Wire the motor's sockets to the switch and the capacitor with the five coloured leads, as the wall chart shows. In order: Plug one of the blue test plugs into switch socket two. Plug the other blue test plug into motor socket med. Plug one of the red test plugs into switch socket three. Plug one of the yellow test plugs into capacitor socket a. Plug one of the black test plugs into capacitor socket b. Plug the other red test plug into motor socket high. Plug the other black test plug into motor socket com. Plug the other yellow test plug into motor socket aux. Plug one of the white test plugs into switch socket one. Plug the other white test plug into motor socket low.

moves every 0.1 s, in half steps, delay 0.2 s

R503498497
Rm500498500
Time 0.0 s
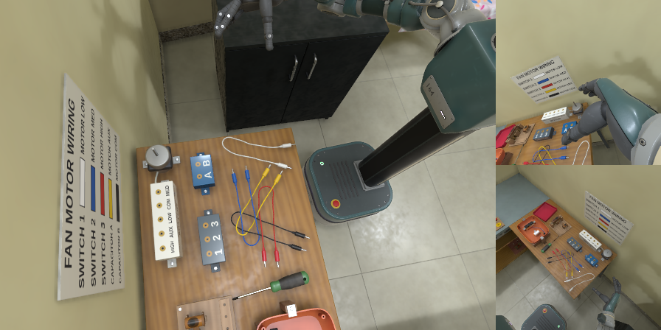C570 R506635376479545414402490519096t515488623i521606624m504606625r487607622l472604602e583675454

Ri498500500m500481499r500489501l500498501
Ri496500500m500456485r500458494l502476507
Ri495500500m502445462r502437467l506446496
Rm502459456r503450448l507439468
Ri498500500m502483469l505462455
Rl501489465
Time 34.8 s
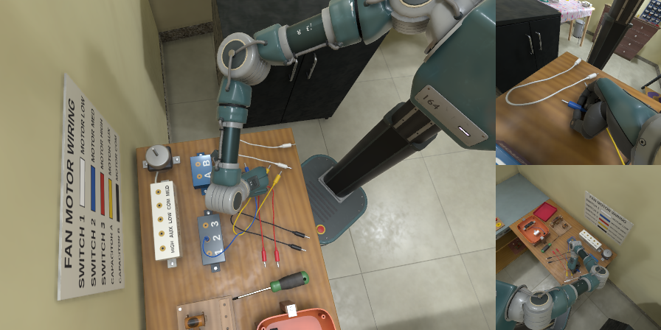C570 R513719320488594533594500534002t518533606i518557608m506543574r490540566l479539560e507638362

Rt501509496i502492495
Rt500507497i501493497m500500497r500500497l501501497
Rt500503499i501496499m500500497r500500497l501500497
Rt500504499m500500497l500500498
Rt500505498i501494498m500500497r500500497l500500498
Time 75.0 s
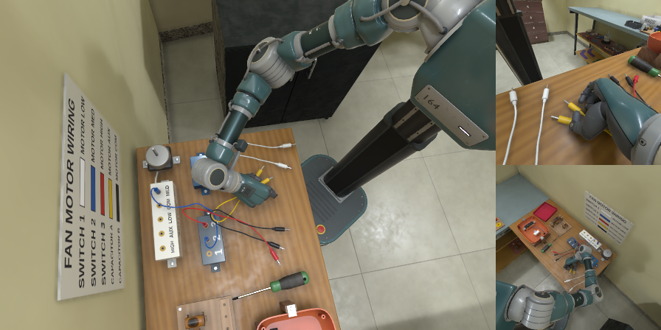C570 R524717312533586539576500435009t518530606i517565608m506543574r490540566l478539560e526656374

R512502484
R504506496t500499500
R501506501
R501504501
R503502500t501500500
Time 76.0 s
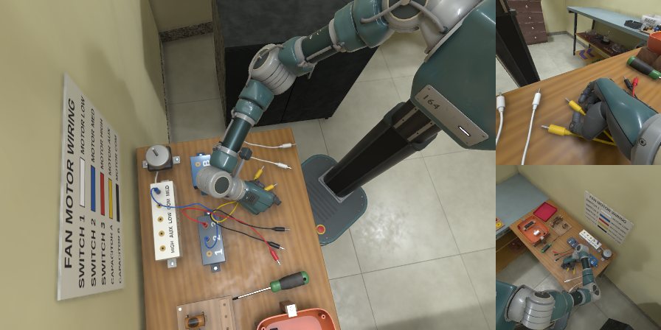C570 R527719308534586539576500435010t518529606i517565608m506543574r490540566l478539560e526658371

hold
Rt500504500i501495500
Rt500505500
Ri501495500
Ri500495500
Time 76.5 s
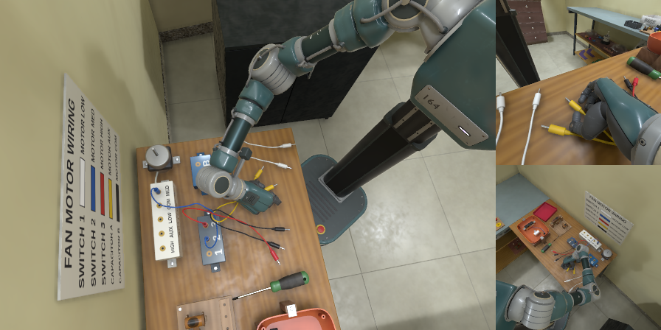C570 R527719308534586539576500435009t518530606i518564608m506543574r490540566l478539560e526658371

Rt500498500i500498499
Rt500502498i501496497m500500498r500501498l501501498
Rt500507496i501493495m500500497r500500497
Rt500506497i501495497m500500497r500500497l501500497
Rt500503499i500496499m500500497r500500497l501500497
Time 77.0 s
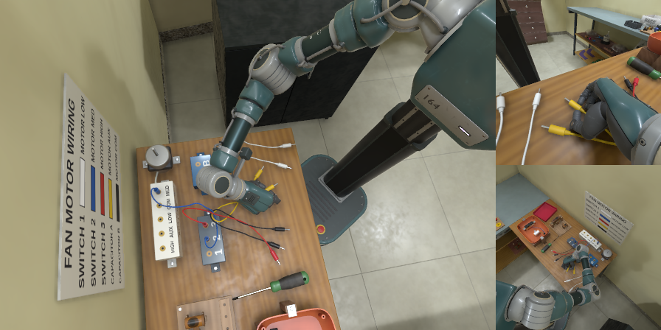C570 R527719308534586539576500435004t518532606i519559607m506543574r490540566l479539559e526658371

Rm500500497r500500497
Rm500500497r500500497l500500498
Rt501503500m500500497r500500497l500500498
hold
Ri501495498m500500497r500501497l500501498
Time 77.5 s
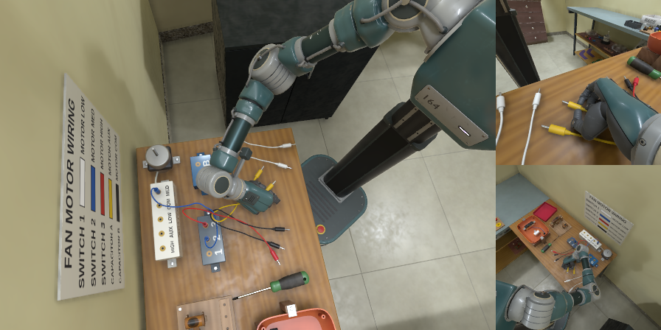C570 R527719308534586539576500435001t518535605i518557607m507543569r490540561l479540555e526658371

hold
R503502500
Rt500504498m500501498r499501499l500501499
hold
Rt500505498i501494498r500501499l500501499
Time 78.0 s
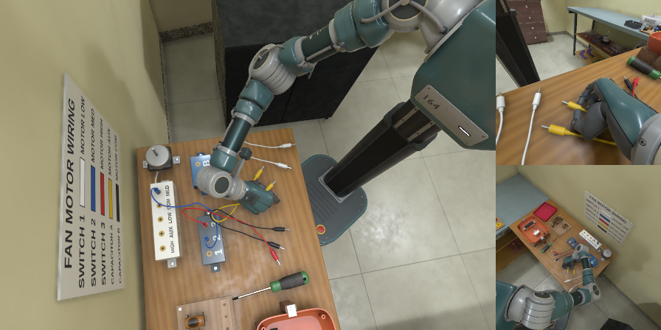C570 R527719308534586539576500435001t518534606i519557607m507544565r490541557l479540552e526658371

Rt500506498i501493497m500501499r500501499
Rt501507497i502492496
R503496500499500501500t501511495i502490494r500501499
R504488502497502503500i502489493
R504470502494504505500t502508496i501491495
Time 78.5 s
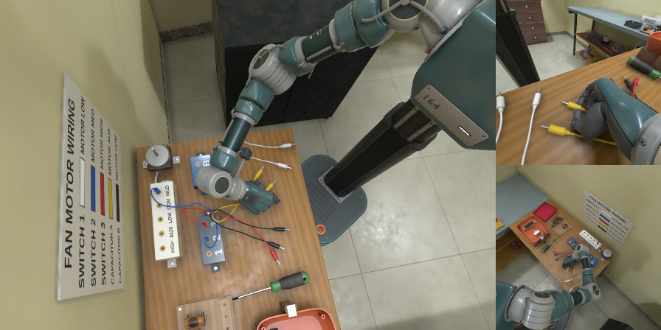C570 R527719308534586539576500435001t518535606i519557608m507545563r490542556l478542551e526658371

R503456503493508510500t502504498i501495497l500500499
R503440503489512515500
R506426503485514519500
R507416505482516525500
R507414505482518528500t501505498i501494497
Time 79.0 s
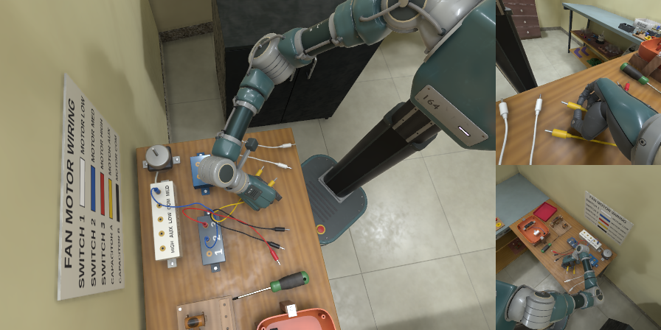C570 R527710308529590532572501431001t518535605i519557608m507545563r490543556l478542551e526655379

R504414504483518529500t501507497i501493496
R500414503483518529500t501508497i501491495
R493420504485518530500t501509496i501490494
R483428505483518532500t501510495
R469438507483518532500t502511495i502489493
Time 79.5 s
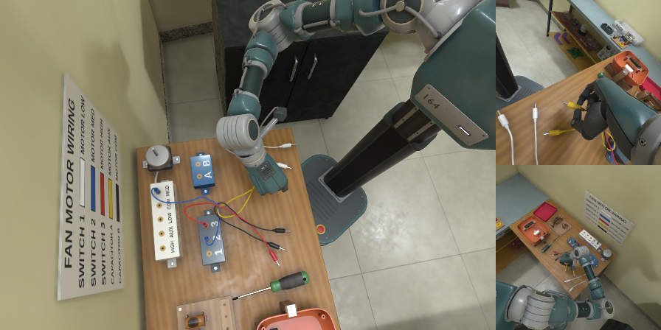C570 R526688308508599513559506420001t518535605i519556608m507545563r490543556l478542550e526647397

R457448510486516532500t502512495i503488493e504466543
R447462511487516533500
R439476510487518533500
R433486510487518533500t502509496i502490494
R427494510489516535500t501505498i501494497
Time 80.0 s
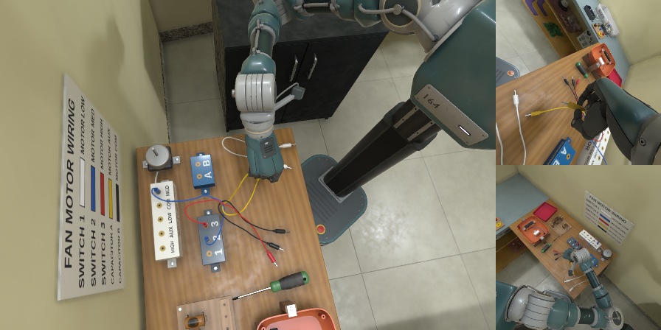C570 R515672310479598500543510410001t517535606i518556608m507545563r490543556l478542550e526637408

R427500510490516536500t502506498i502493496
R427504510490518536500t502507497i502492495
R430510510490518536500t502509496i502490495e531518513
R432518508491518535500t502510495i502489494e537534504
R436528507491518535500t502512495i501488493e545548496
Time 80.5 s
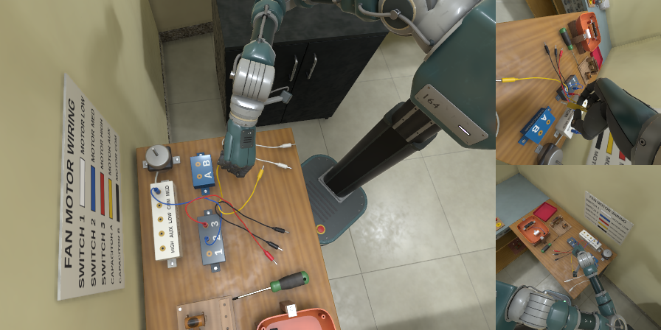C570 R494670313449586497525511404001t517535606i519556608m507545563r490543556l478542550e530634415

R443540506493518537500t502512494i499488492
R455552504493520537500t504513493
R467562500494520535500
R483570499496518531500
R493570498497514527500
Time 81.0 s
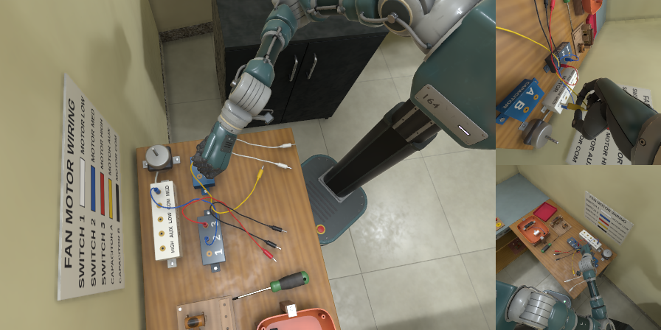C570 R476678316424565502505509400000t517535606i520556608m507545563r490543556l478542550e543648412

R500560497501512521500
R503546497501508516500
R503530497500504508500t502509496i502491495
R503518500500502503500t501505498i501495497
R503508500
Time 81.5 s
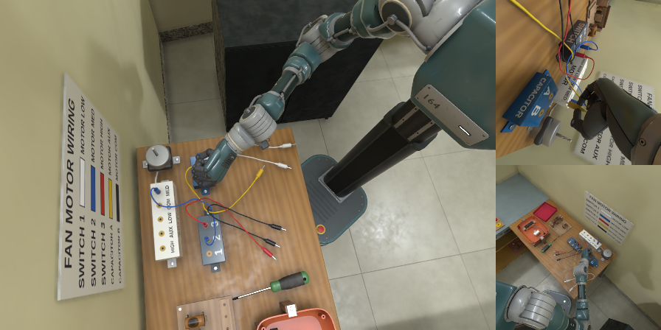C570 R473694316413548511491507401000t518535606i519556608m507545563r490543556l478542550e563664401

hold
hold
hold
hold
R501498499
hold
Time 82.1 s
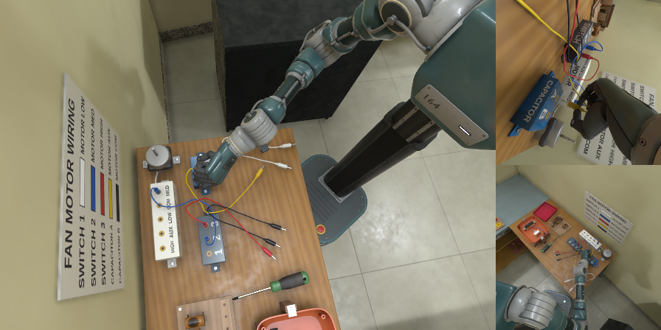C570 R473696316412547512490507401001t518535606i519556608m507545563r490543556l478542550e566665399

R501498499
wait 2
R504502499498500513500
R506506500499502523500
R508510500499502520500t501506497i501494496
R506508500500500511500
R504508502500500506500i501494497
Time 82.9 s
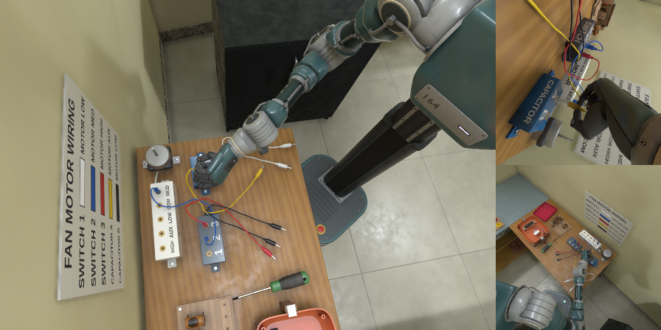C570 R473697316408538512489505401001t518535606i519556608m507545563r490543556l478542550e574669395

hold
hold
hold
hold
R503502497
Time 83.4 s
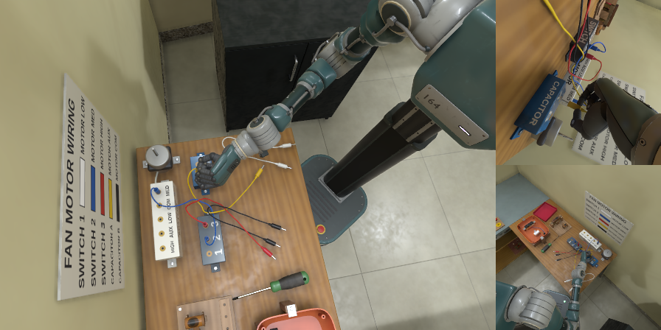C570 R473698316407535512489505401001t518535606i519556608m507545563r490543556l478542550e576669393

R503504497
R501506499
R500506500
R501504499
R501502499
hold
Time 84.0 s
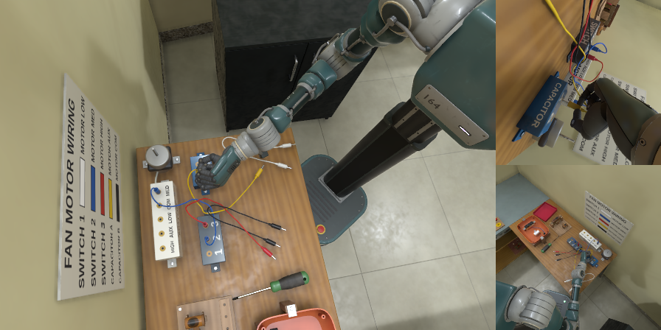C570 R473700316407535512489505401001t518535606i519556608m507545563r490543556l478542550e577670392

R503500500
hold
hold
R503504500
R503510500t501508497i502491495r500500501l501500501
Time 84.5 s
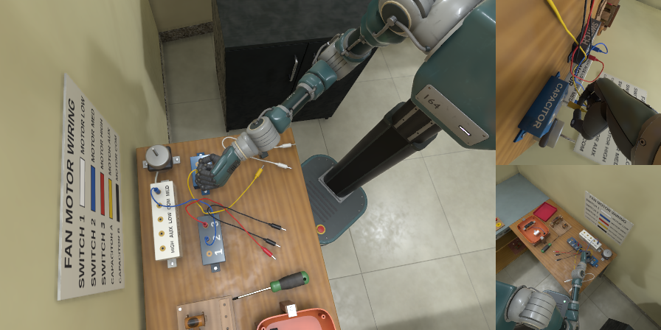C570 R474700316407535512489505401001t518535606i519556608m507545563r490543556l478542550e577670392

R503518500500500497500t501511495i502489493
R503524500500500494500t502513493i503487491
R503528500500500494500t503516492i503485490r499500500
R503528500500500494500t504517490i504483488
R503528503500500494500t505519489i504481486
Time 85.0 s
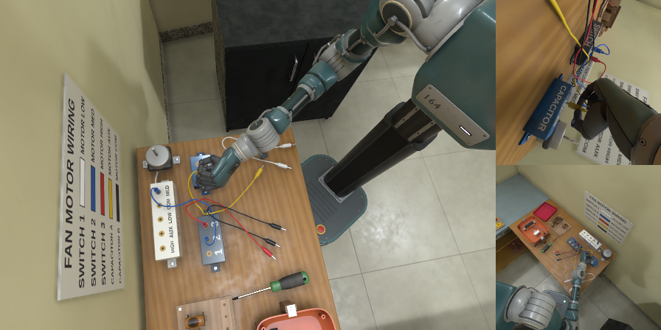C570 R474702316407536512489504401000t517535606i519556608m507545563r490543557l479542551e577670392

R503530503t505522486i505479485
Ri505478484r500501499
Rt506522486l500500499
hold
hold
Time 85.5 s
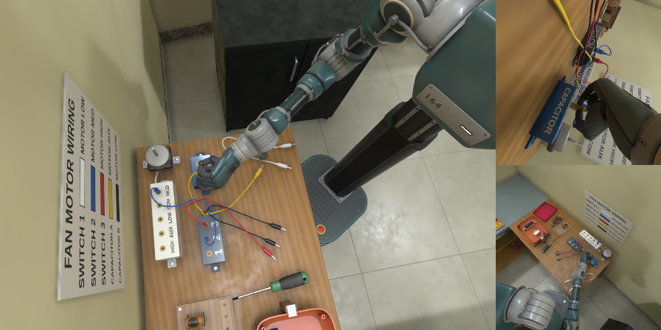C570 R474704316408538511490503401000t514536605i518556608m507545563r490543556l478542551e576670392

R503512500504502496500
R503504500
R503500500
R503496500
R503496500
hold
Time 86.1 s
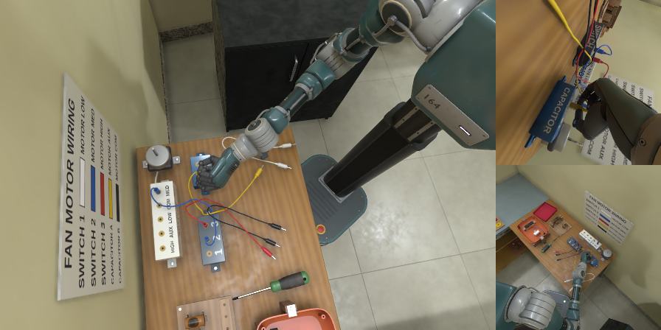C570 R474704316409540512489504401000t515536605i518557608m507545563r490543556l478542550e575670393

hold
Rt502512494i502488493
Rt499500500i500499500
R503502500500500500500t499499500i498500500
Rt498498500i496501499
Rt500498500i499502499
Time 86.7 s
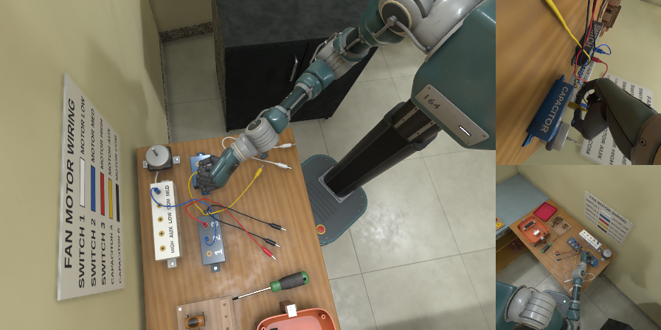C570 R474703316409539512489505401001t517536606i523557610m507545563r490543556l478542550e575670393

Rt500497500i499502499
R501498499t501494501i499507499m500499504r500498504l500499503
Rt501496500i499506499m500498507r500499503
Rt502499500i500504500m500498507r500498507l501498506
Rm500500506r500500504l501499503
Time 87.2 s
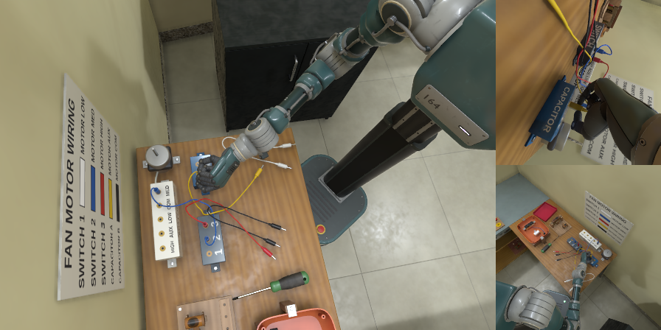C570 R474704316409539512489505401009t516530606i518563608m507545565r490542558l478541552e575670393

Ri500499500m500500505r500500504
Rr500500502l500500502
R503500500r500500502
R503502500
R504498499r500499501l501500502
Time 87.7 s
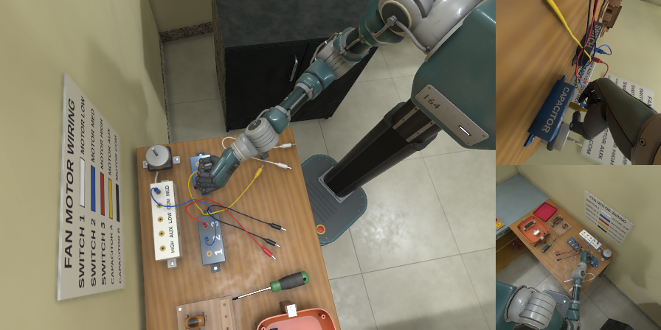C570 R474704316409539512489505401009t518530606i518565608m507543574r490541564l478540557e575670393

R510492499r500499501
R520480498t500499500
R530468497r500499501
R531454496499500496500
R527440497495500491500
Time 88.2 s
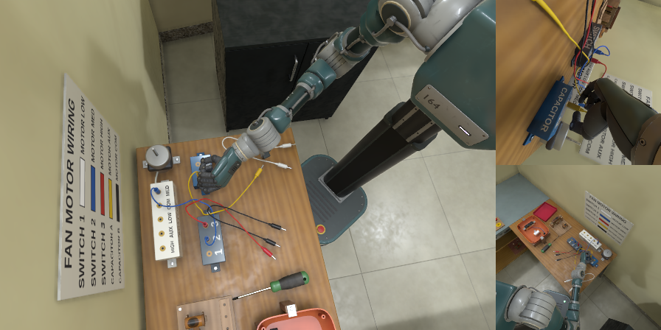C570 R476702316409539512489505401009t518530606i518564608m507543574r490541565l479539559e576669394

R517434498489502483500
R506432500485502475500
R500434500483500470500
R501442499480500467500
R509450492480498467500e447472522
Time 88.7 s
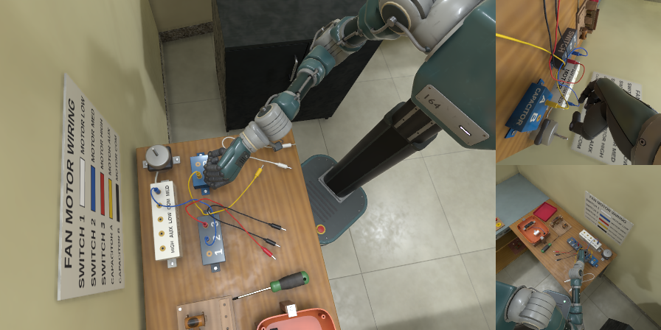C570 R481687315414551510488499401009t518529606i518564608m507543574r490540566l479539559e570665402

R518456487482498465500
R526460481482498465500
R531464477482498465500
R536472475483498464500
R542478472485498463500
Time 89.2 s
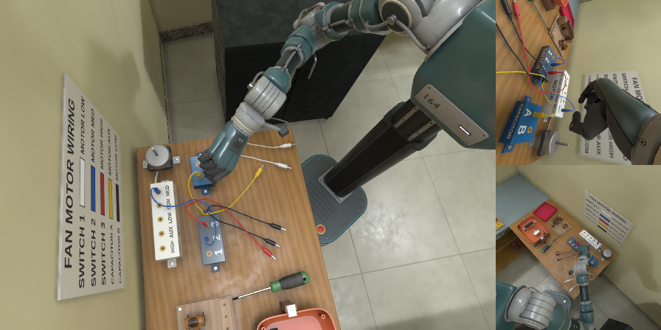C570 R484675312434575497487485402009t518529606i518564608m507543574r490540566l479539559e557658407

R547486468486498464500
R550490465486498464500
R551494461487498463500
R554498458489496461500
R559500454489496461500
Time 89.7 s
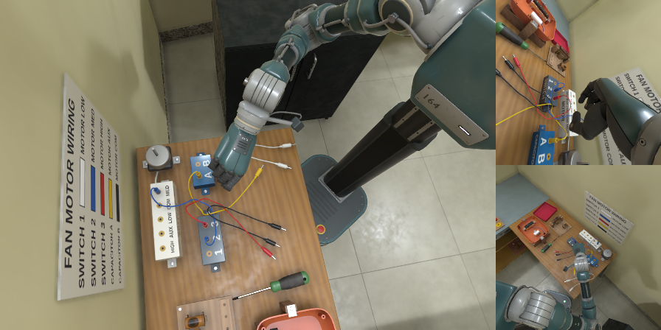C570 R496671304463591484482476405009t518529606i518564608m507543574r490540566l479539559e551658404

R564500455492498461500e504524461
R570506455493498460500e510526458
R575516455496498460500e516526461
R573536458497498462500e524524467
R567556463500498462500e532522473
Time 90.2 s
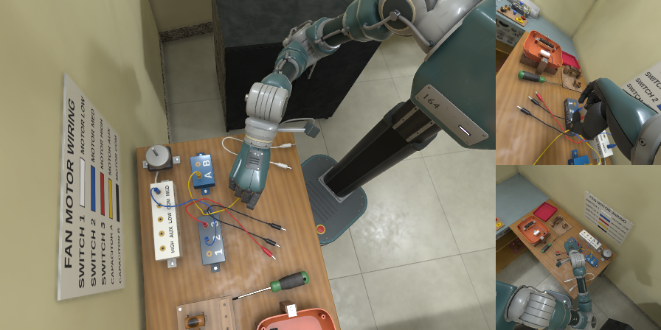C570 R513671292498597475475475406009t518529606i518564608m507543574r490540566l479539559e551664394

R551578472504500463500e532518479
R535594482507500466500e528514483
R520606490510502469500
R512608495511502474500
R504598499509502478500
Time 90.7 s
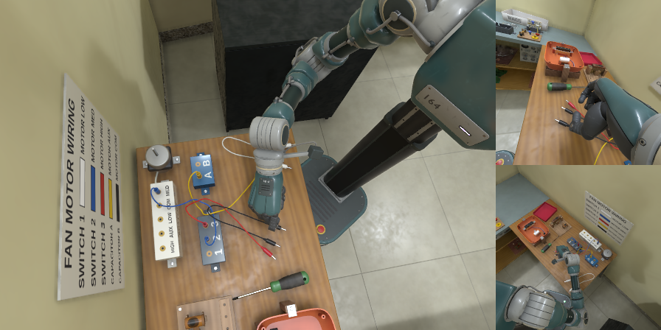C570 R529688283531592477469487406009t518529606i518564608m507543574r490540566l479539559e558669387

R501582501506502483500
R501558501503502492500
R503534500500500497500
R503516500
hold
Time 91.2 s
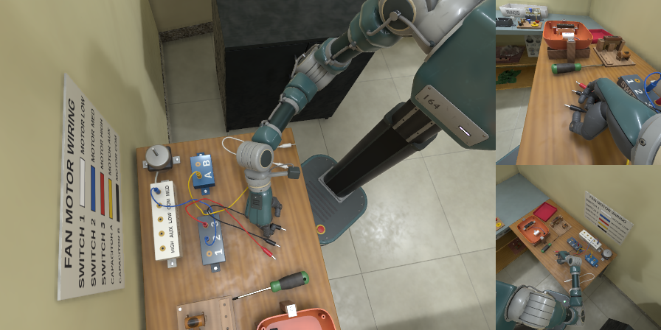C570 R531712283548586482466500406010t518529606i518564608m507543574r490540566l479539559e560671383

hold
hold
R502504493
R500510489501500499500
R499516487
R499520490
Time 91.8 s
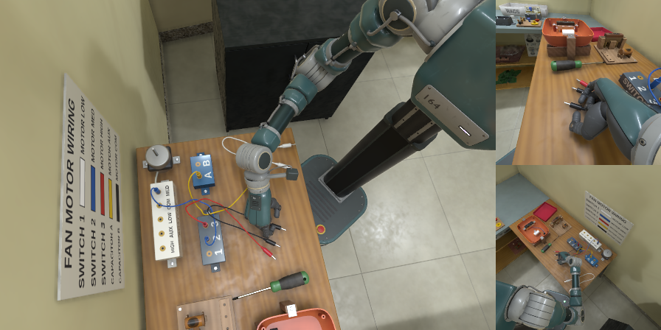C570 R531715283548586482466499406010t518529606i518564608m507543574r490540566l479539559e560671382

R500516494
R501510499
R503506500
hold
hold
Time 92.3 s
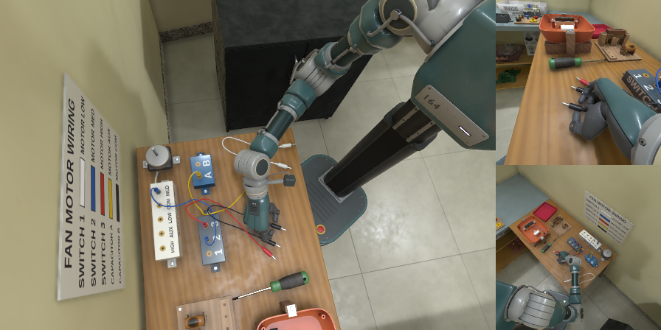C570 R530719281549586483466500406009t518529606i518564608m507543574r490540566l479539559e559672380

Rt500503500i500497500
Rt500505500i501495500
hold
Ri501495500
Ri500495500
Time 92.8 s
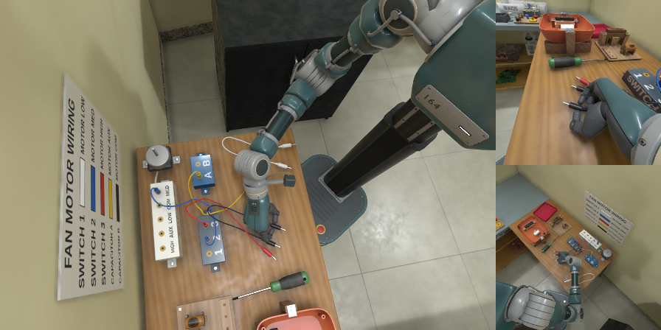C570 R530719281549586483466500406005t518532606i518561608m507543574r490540566l479539559e559672379

Rt500498500i499500500
Rt500502498i500496498m500500499r500500499
Rt500507496i501493496m500500497r500500497l500500497
Rt501511496i502490495
Rt500506498i501494497m500500497r500500497l501500497
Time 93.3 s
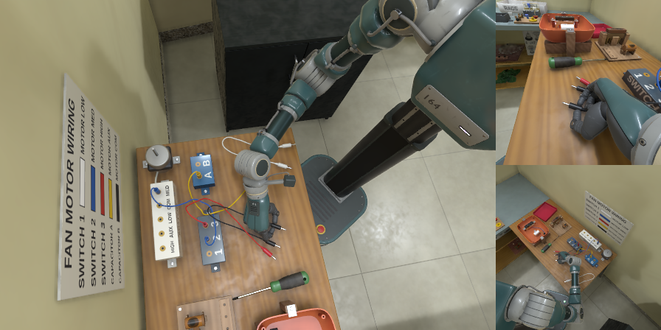C570 R530719281549586483466500406002t518533606i519557607m507543573r490540566l479539559e559672379

Rt500504499i500496499m500500497r500500497l501501498
Ri501496499m500500497l501501498
Rm500500497r500500497l500500498
Rt500505498i501494497m500500497l500500498
R503492500500500503500m500500497r500501497l500500498
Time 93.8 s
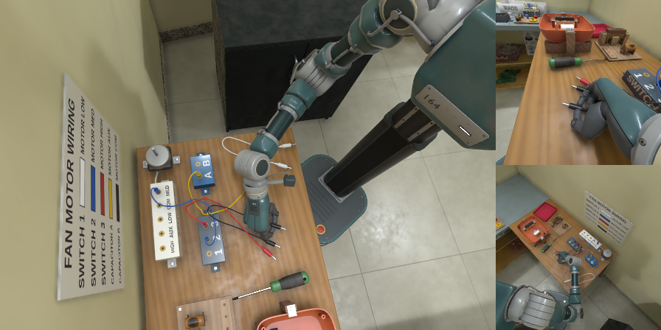C570 R530719281549586483466500406001t518534606i519556608m507543568r490540561l479540555e559672380

R503480500498498504500m500500497l500501498
R503460500494496505500m500501498r500501498l500501498
R503442500488492508500m500501498r500501498e499496514
R504420502482488513500
R506404503480486516500
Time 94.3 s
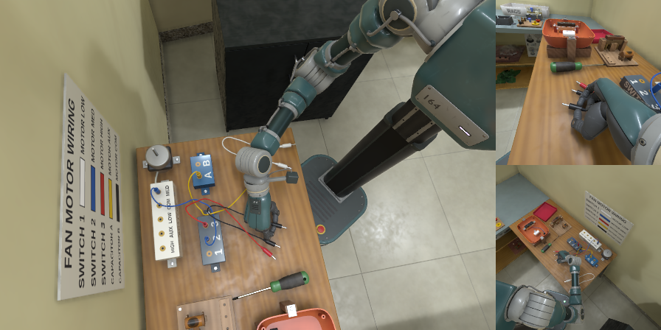C570 R530713281546587481468496405001t517534606i519556608m507544564r490541557l478541552e559671381

R503394506475484517500m500501499r499502499
R497392508472484520500t501507497i501494497
R488398516474484524500t501508496i501492496e482484528
R476406524475486526500t502509495i502491495e482482530
R462424535478488529500t502510495i502490495e480478535
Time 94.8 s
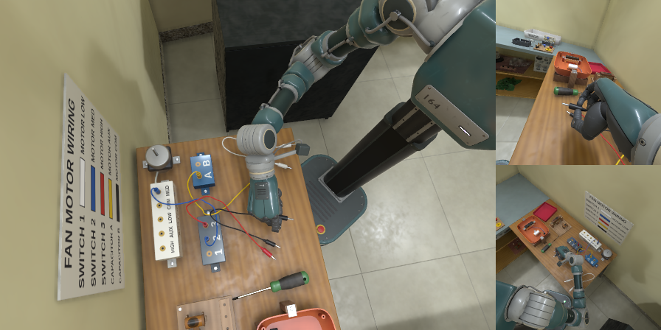C570 R529687282534588468484472405001t517534606i519556608m507545562r490543556l478541551e556668388

R449442545480490532500t502512494i502489494e481476539
R438464551483492535500i502489493e488476541
R433478554486492535500e494478538
R433490554489494538500
R434498552491496538500t501510494i501490494
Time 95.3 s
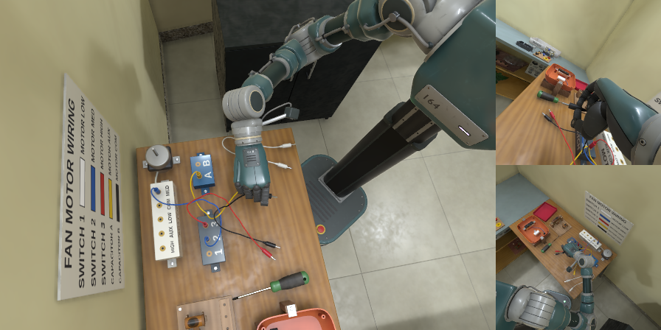C570 R513670294510588453506453412001t518535606i519556608m507545562r490543556l478541551e552662399

R436500551493496539500t500506497i500494497l500501499
R437500550496496539500t501505497i501495497
R441502549497496541500
R444502546498496540500
R447506543501496540500
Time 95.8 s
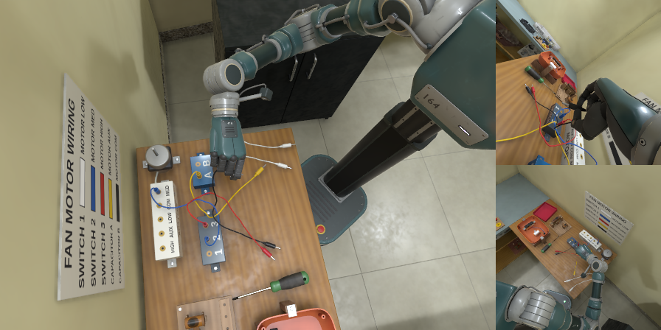C570 R496670307484584448525453416001t518535606i519556608m507545562r490543556l478542550e552659404

R449510542501496540500
R452516539503496541500
R458522534504498540500
R463530528504498540500
R471540524505498541500
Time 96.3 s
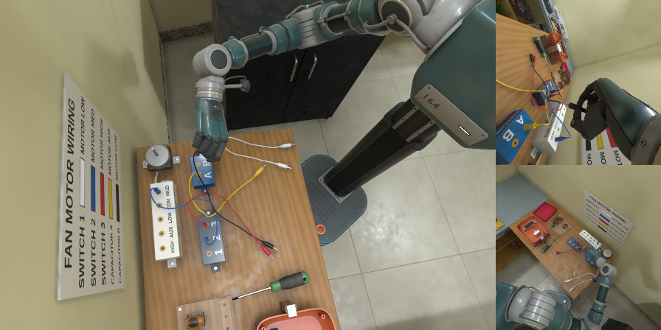C570 R480672318456573448544466417001t518535606i519556608m507545562r490543556l478542550e554658407

R479550519507498540500
R488556514507498537500
R494562508507498534500
R497562503506498530500
R500556500502498523500
